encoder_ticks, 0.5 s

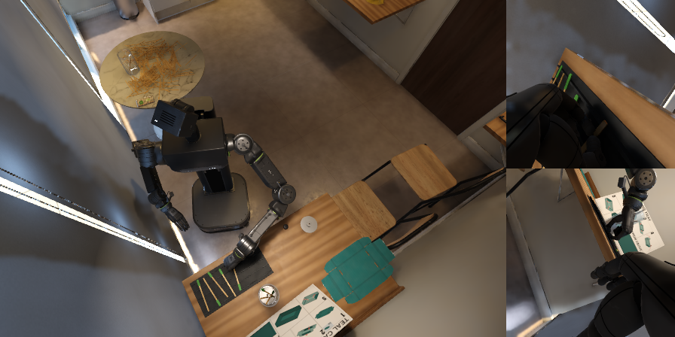R joints -44 24 0 135 -134 35 124, 301 -171 797, 45 4 -89, 56 77 32, 81, tips 13 -10 103, 18 89 104, 3 90 105, -11 90 102, -24 88 86. L joints 53 38 -71 91 66 -46 -34, 553 87 826, 29 8 -96, -24 97 1, 0, tips 14 -30 90, 16 -44 92, 6 -36 57, -8 -35 51, -18 -34 46. Torso joints 724. Base. Camera 676 181 2205, -42 5 -91, 13 99 0
1542,2325,2051,3589,521,2441,3459,81,13,-10,103,18,89,104,3,90,105,-11,90,102,-24,88,86,2653,2475,1240,3085,2795,1526,1661,0,14,-30,90,16,-44,92,6,-36,57,-8,-35,51,-18,-34,46,724,0,0,2048

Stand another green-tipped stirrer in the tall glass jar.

1542,2325,2051,3589,521,2441,3459,81,13,-10,103,18,89,104,3,90,105,-11,90,102,-24,88,86,2684,2518,1292,3126,2902,1509,1740,1,15,-34,89,16,-42,91,6,-36,57,-8,-34,51,-18,-34,46,724,0,0,2048
